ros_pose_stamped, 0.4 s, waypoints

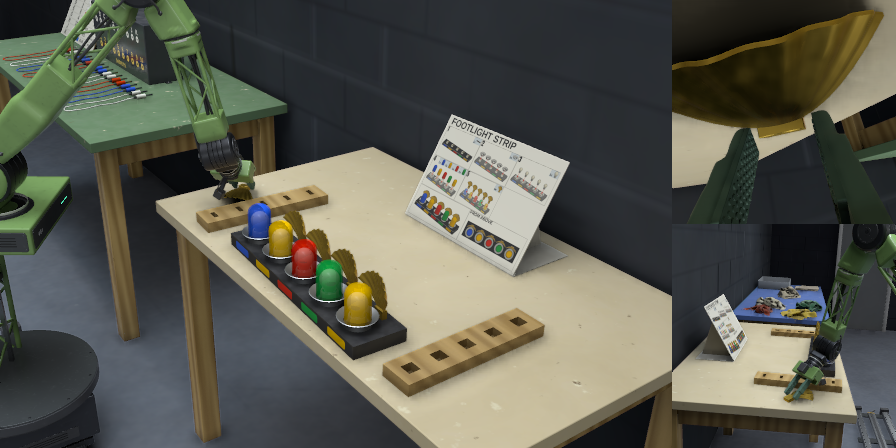R 716 126 17, 17 70 -70, -97 23 0, 40. Base. Camera 989 -2031 959, 0 90 -44, 100 1 0
pose: {position: {x: 0.7162, y: 0.1259, z: 0.0167}, orientation: {x: -0.572, y: 0.722, z: 0.239, w: 0.306}}
gripper: {position: 0.0399}
base: {forward: 0.0000, left: 0.0000, turn_left: 0.000}

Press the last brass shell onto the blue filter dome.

pose: {position: {x: 0.7160, y: 0.1263, z: 0.0159}, orientation: {x: -0.573, y: 0.724, z: 0.238, w: 0.300}}
